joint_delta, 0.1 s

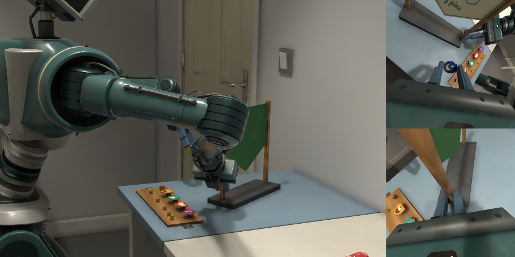R joints 81 51 -113 118 -153 30 -122, 469 -97 57, 53 52 -67, 70 -71 1, 15. L joints 68 50 -74 100 107 -60 -17, 471 101 132, 2 -68 -73, -84 -41 36, 32. Torso joints 364. Base. Camera -292 -1390 522, 45 87 -20, 89 -46 1

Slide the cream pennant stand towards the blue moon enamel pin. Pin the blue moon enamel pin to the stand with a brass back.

R513445483501524480461485 L438484573409612505279468 B500500500
